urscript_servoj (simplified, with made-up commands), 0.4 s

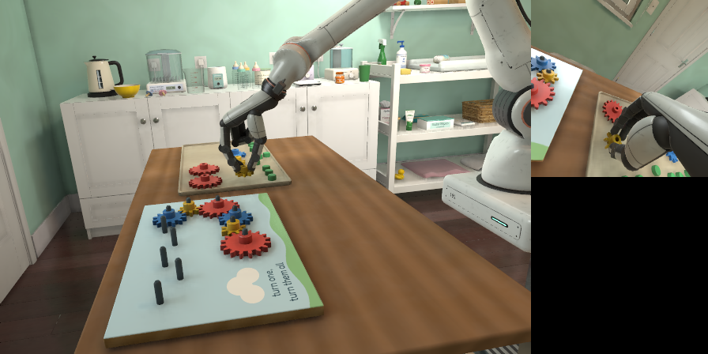R joints 20 20 103 -13 23 4, 687 -212 56, 1 0 -100, 91 -40 1, 14, tips 21 48 176, 34 82 178, 9 83 178, -14 57 88, -30 57 78. Torso joints 358. Base. Camera 797 786 348, -15 -94 -31, -98 18 -5
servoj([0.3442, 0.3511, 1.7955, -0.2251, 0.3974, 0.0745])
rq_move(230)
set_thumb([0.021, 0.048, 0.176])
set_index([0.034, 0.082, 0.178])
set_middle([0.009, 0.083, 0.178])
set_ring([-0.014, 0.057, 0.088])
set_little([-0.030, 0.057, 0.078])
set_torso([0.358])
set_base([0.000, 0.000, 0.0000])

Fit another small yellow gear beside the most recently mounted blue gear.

servoj([0.2677, 0.3458, 1.6774, -0.2084, 0.5446, -0.0355])
rq_move(255)
set_thumb([0.023, 0.061, 0.172])
set_index([0.032, 0.076, 0.176])
set_middle([0.009, 0.077, 0.175])
set_ring([-0.014, 0.059, 0.081])
set_little([-0.030, 0.058, 0.074])
set_base([0.000, 0.000, 0.0001])
